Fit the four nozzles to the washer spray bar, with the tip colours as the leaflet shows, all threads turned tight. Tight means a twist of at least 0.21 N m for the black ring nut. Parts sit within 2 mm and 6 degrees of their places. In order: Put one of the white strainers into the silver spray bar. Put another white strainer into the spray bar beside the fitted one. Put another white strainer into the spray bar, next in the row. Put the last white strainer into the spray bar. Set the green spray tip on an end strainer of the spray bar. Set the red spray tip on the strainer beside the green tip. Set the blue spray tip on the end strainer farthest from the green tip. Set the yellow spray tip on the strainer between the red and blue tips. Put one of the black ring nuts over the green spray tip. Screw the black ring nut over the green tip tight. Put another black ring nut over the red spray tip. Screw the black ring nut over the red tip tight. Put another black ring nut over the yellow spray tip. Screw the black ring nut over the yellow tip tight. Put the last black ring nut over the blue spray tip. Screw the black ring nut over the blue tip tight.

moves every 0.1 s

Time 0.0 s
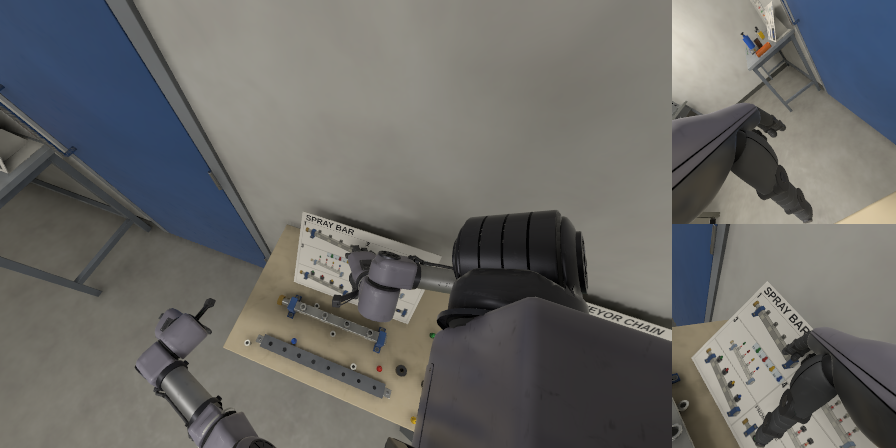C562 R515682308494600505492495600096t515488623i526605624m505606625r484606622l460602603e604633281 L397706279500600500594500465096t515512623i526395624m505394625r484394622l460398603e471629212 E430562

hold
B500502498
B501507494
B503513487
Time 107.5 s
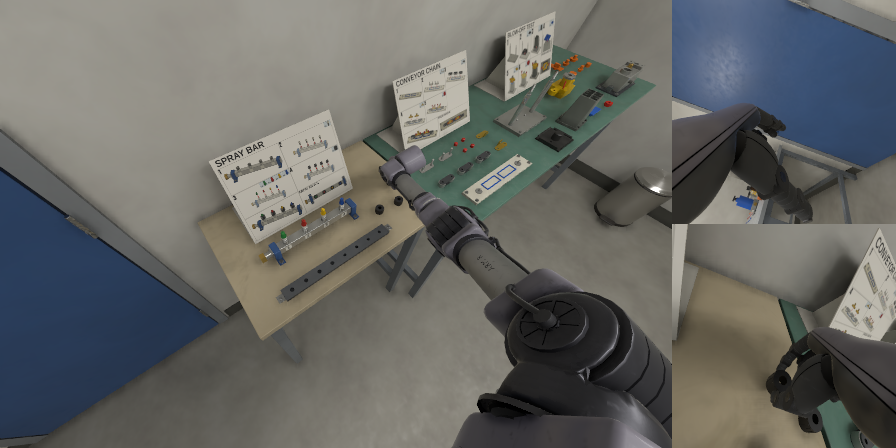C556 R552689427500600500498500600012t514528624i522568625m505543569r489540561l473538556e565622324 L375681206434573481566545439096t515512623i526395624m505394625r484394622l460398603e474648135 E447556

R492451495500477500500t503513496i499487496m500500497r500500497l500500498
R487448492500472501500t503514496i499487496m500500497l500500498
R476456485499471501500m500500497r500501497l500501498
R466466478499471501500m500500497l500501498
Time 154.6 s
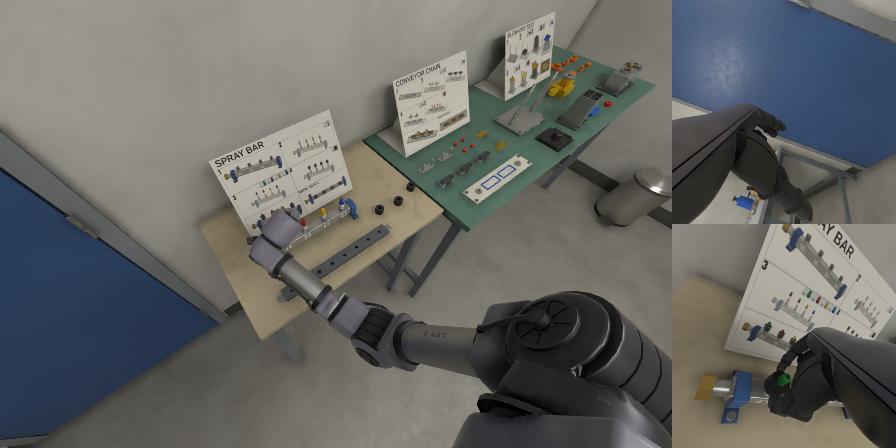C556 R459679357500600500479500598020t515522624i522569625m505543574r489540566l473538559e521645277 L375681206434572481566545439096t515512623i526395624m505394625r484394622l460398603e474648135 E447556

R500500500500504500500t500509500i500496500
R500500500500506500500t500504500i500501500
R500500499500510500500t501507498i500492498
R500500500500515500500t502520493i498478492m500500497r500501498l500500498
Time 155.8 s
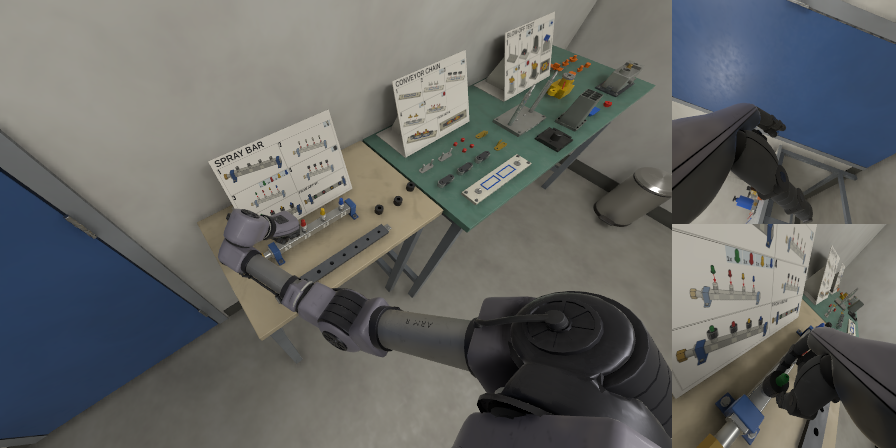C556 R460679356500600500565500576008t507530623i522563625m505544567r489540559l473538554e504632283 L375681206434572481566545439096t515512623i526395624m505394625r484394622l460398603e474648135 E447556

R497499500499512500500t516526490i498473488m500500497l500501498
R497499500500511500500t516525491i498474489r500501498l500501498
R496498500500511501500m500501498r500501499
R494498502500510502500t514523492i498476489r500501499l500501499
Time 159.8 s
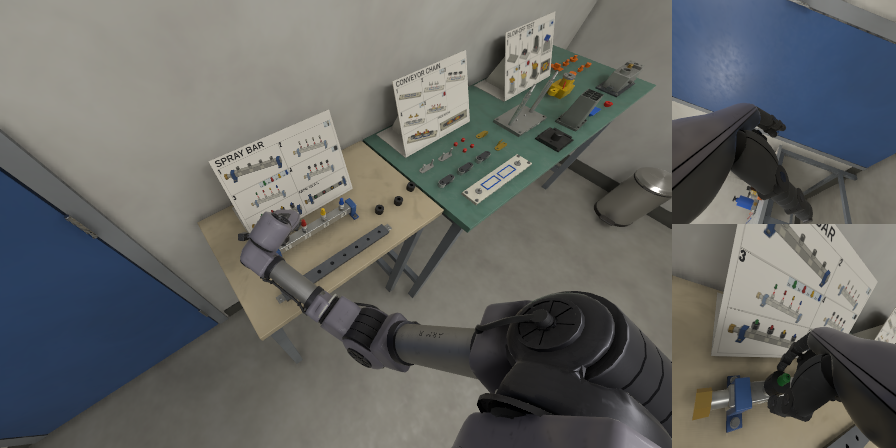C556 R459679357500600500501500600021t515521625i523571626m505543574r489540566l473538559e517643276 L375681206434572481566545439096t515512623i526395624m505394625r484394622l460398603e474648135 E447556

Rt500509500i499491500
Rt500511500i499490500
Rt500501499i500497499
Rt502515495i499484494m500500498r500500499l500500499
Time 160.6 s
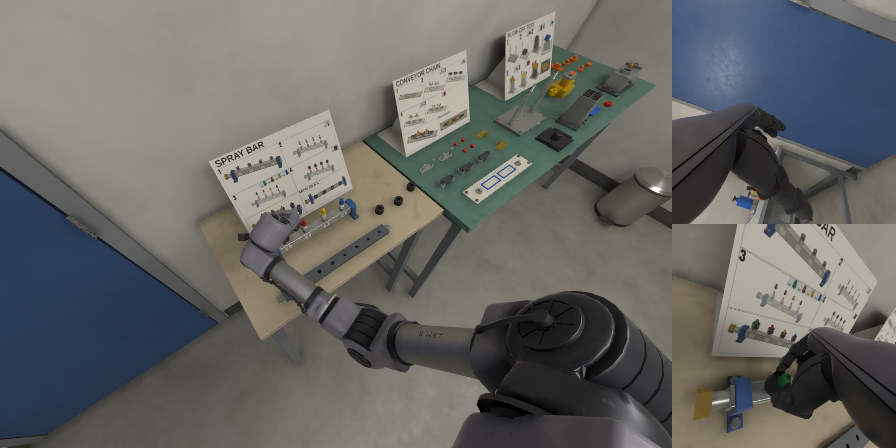C556 R459679357500600500502500600011t514528624i522565625m505544571r489540563l473538557e517643276 L375681206434572481566545439096t515512623i526395624m505394625r484394622l460398603e474648135 E447556

Rt506536485m500500497l500500498
Rm500500497r500500497l500500498
Ri497464481m500500497r500501497l500501498
R501500500499500500500
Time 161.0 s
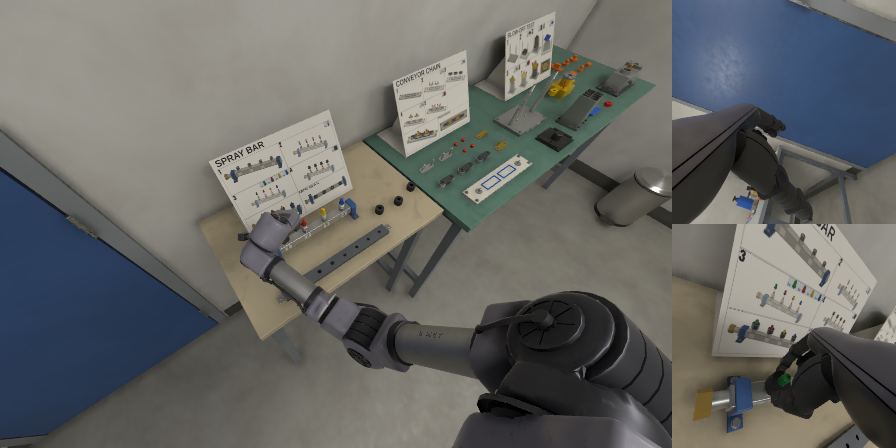C556 R459679357500600500502500600011t514528624i522565626m505544567r489540560l473538555e517643276 L375681206434572481566545439096t515512623i526395624m505394625r484394622l460398603e474648135 E447556

R501500500499503500500t506536484m500500497r500501498l500501498
R501500500500507500500
R501500500500509500500m500501498r500501498l500501498
R501500500500509500500
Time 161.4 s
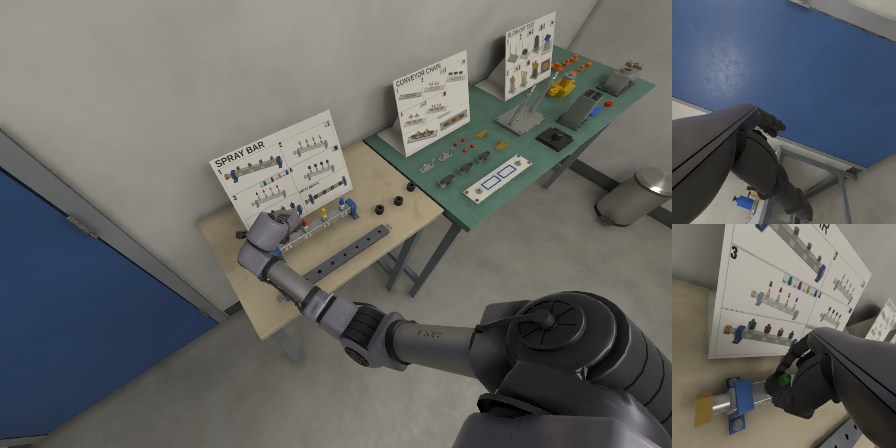C556 R458685356500600500511500599011t512528624i522565625m505544564r488541557l473539552e515648276 L373686206433572482566545439096t515512623i526395624m505394625r484394622l460398603e472654135 E447556

R502500500500509500500
R502500500500509500500
Rt510535485m500501499r500501500l500501499
hold
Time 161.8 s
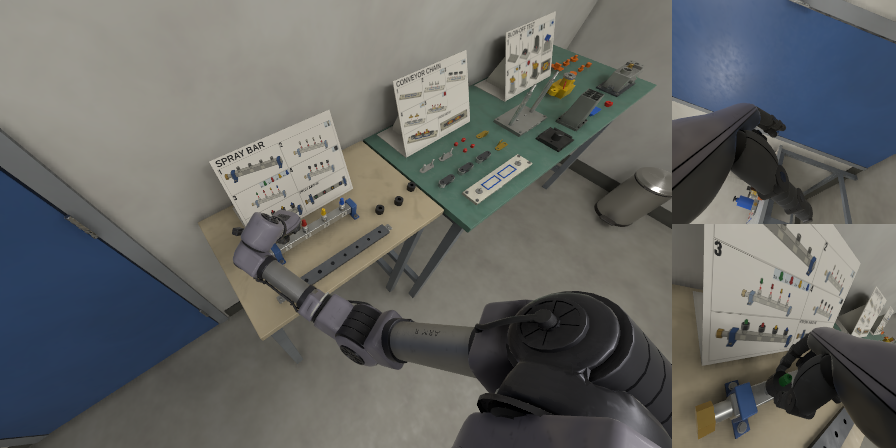C556 R458685356499600500522500598011t510529624i522565625m505545563r488542556l472540551e513646276 L373686206433572482565545439096t515512623i526395624m505394625r484394622l460398603e472654135 E447556

hold
R502500500499501499500
R502500500499504499500t512535484
R502500500500507500500
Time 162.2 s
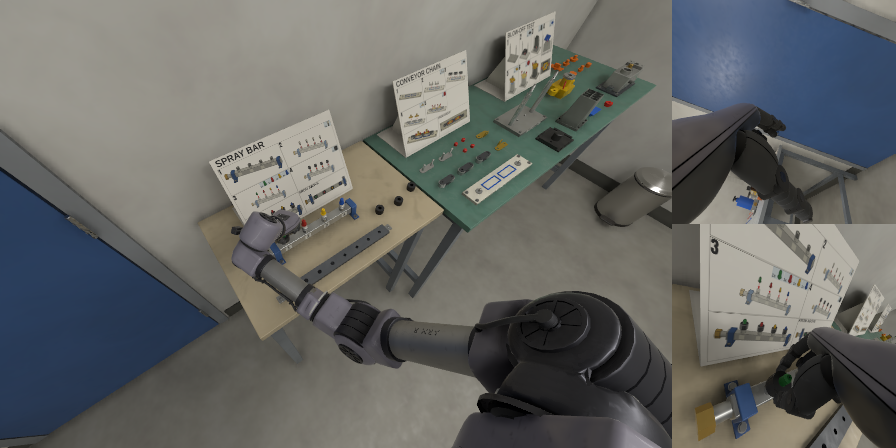C556 R458685356500600500525501597011t510529624i522565625m505546563r488543556l472540550e512646276 L373686206434572482566545439096t515512623i526395624m505394625r484394622l460398603e472654135 E447556

R502500500500508500500
R503500500500507500500
R503500500500505499500
Rt514535484
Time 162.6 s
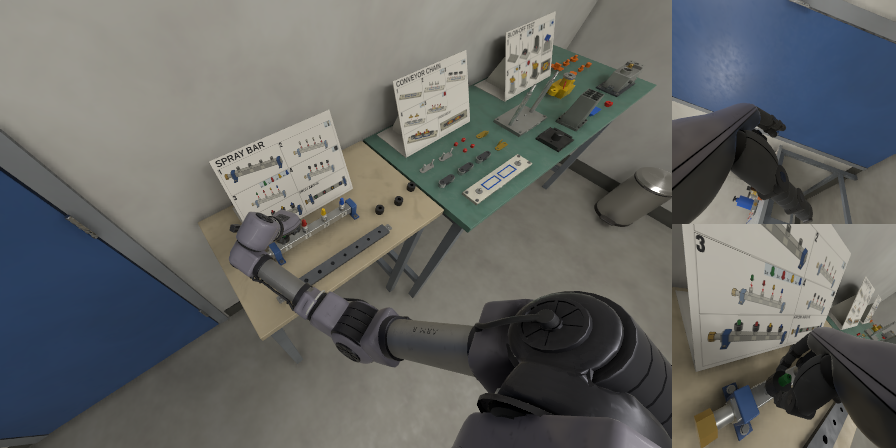C556 R458685356500600500532500595011t510529623i522565625m505546563r488543556l472540550e511645277 L373686206433572482566545439096t515512623i526395624m505394625r484394622l460398603e472654135 E447556

R502500500
hold
R501500500500500500500
hold
Rt515536484
hold
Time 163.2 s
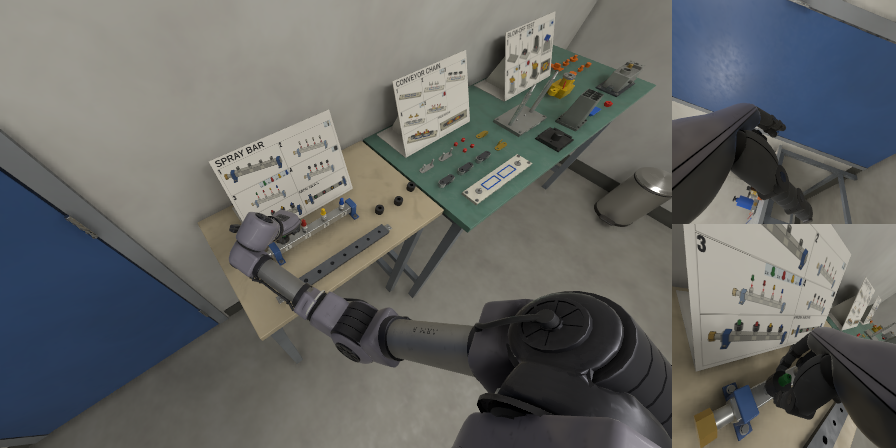C556 R458685356500600500532500595011t510529624i522565625m505546563r488543556l472540550e511645277 L373686206434572482566545439096t515512623i526395624m505394625r484394622l460398603e472654135 E447556

R500500500500500500500
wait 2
Rt516536484
Rt515535485i498465482
Rt508517495i498482494
R500500500t499500500i500499500
Ri500501500
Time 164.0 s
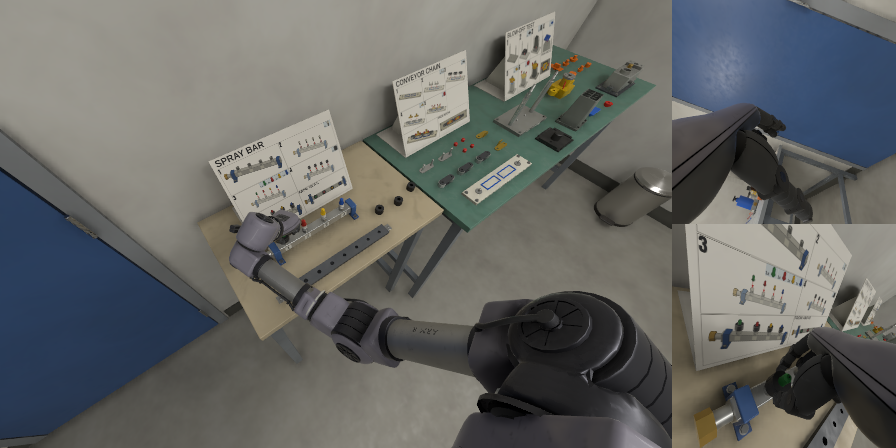C556 R459679357500600500530500595013t510528624i522565626m505546563r488543556l472540550e512639278 L375681206434572481566545439096t515512623i526395624m505394625r484394622l460398603e474648135 E447556

Rt500499500
Ri500501500
Rt501499500
Rt502495500i500504500m500500501r500500501l500500501
Rt504492500i501508500m500499505r500498505l500499504
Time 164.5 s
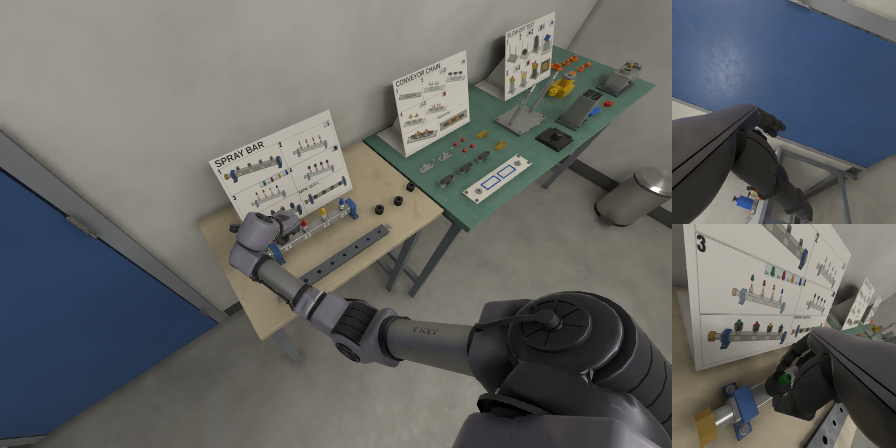C556 R459679357500600500531500595019t511524624i522569626m505545563r488543556l472540551e511639278 L375681206434572481566545439096t515512623i526395624m505394625r484394622l460398603e474648135 E447556

Rt505494500m500499506r500499505l501498506
Rt503498501i500503500m500500506r500499505l501498506
Ri500498500m500500506r500499505l500498505
Rm500499505
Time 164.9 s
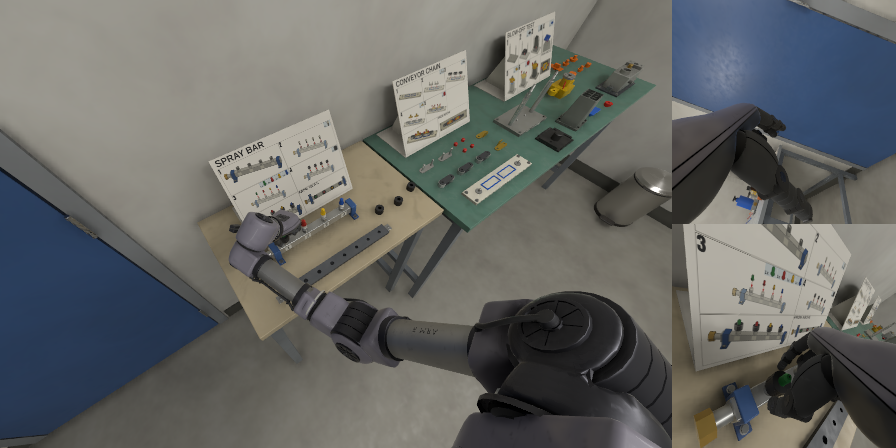C556 R459679357500600500531500595024t514520625i523573626m505545571r489541563l473538558e511639278 L375681206434572481566545439096t515512623i526395624m505394625r484394622l460398603e474648135 E447556

Rm500499504r500499503
Rl500500501
Rr500500501
Rr500500501
Rt501501500i500499500
R501496500500501500500t500498500i500503500
R502490500499502500500
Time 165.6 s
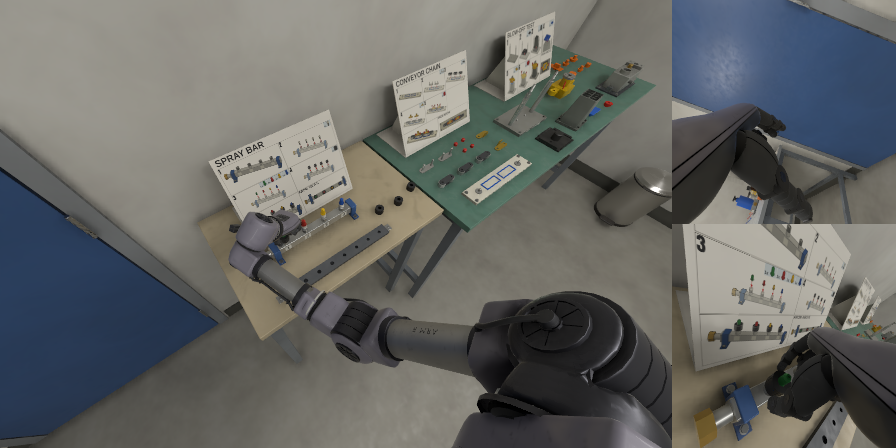C556 R459678357500600500532500595023t515520625i523572626m505544574r489540566l473537559e511639278 L375681206434572481566545439096t515512623i526395624m505394625r484394622l460398603e474648135 E447556

R506480503499500500500
R514471507500497500500
R527472511500495500500
R539480516500494499500
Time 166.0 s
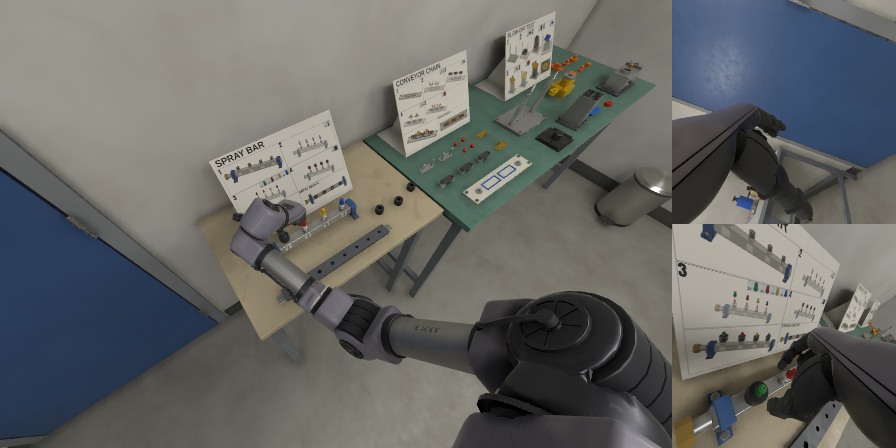C556 R463675358499600500530500595026t515518625i523575626m505544574r489540566l473537559e514646279 L373686206434572482566545439096t515512623i526395624m505394625r484394622l460398603e472654135 E447556

R547488520500493499500
R549495521500493500500
R550498521500492500500
R550500521500492500500
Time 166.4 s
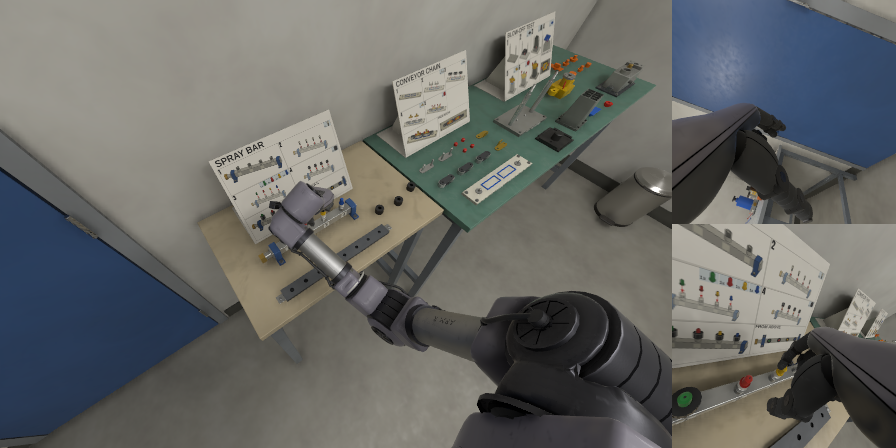C556 R486665368500600500518500598026t515518625i523575626m505544574r489540566l473537559e533646288 L375681206434573482566545439096t515512623i526395624m505394625r484394622l460398603e474648135 E447556

R549500521500493500500
R550500521500493500500
R550500521500493500500
R549502521500493500500
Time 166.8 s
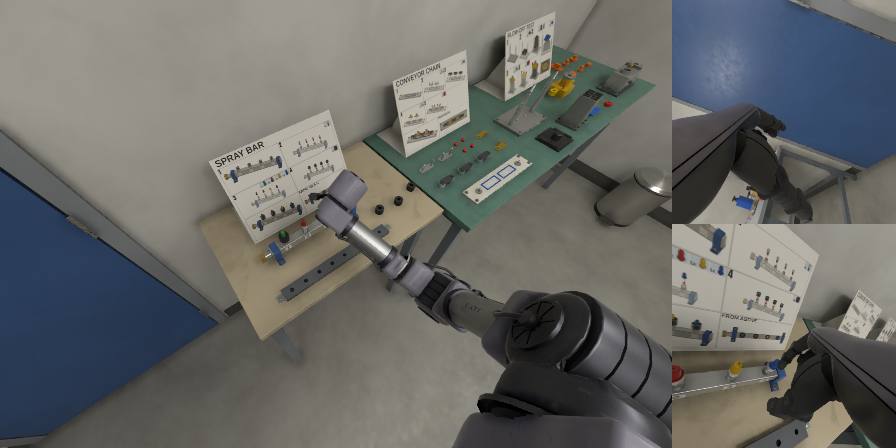C556 R504665376500600500508500600026t515518625i523575626m505544574r489540566l473537559e561644298 L375681206434573482566545439096t515512623i526395624m505394625r484394622l460398603e474648135 E447556

R548507520500492500500
R546514519500492500500
R541523517500493500500
R535532515500493500500
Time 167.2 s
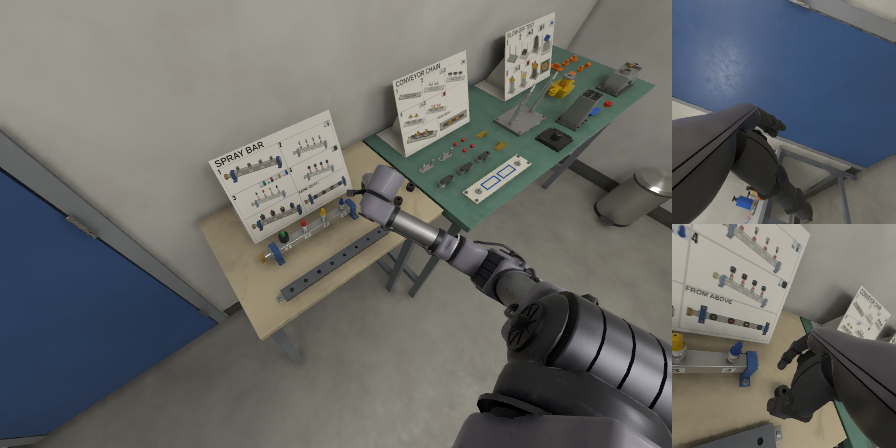C556 R526671385500600500496500600026t515518625i523575626m505544574r489540566l473537559e589632306 L375681206434573482566545439096t515512623i526395624m505394625r484394622l460398603e474648135 E447556

R527534511500494501500
R518531507500496501500
R512524505
R506515503
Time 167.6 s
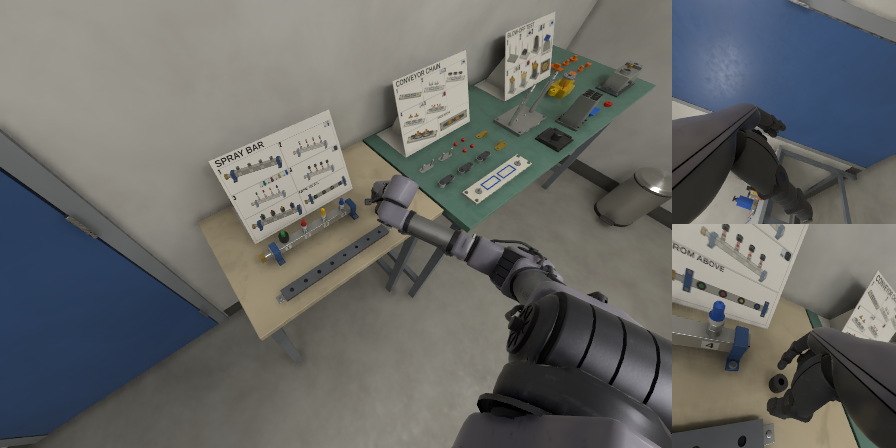C556 R535684389500600499489501599026t515518625i523575626m505544574r489540566l473537559e595630305 L375681206434573481566545439096t515512623i526395624m505394625r484394622l460398603e474648135 E447556

R503508502
hold
R501501500
hold
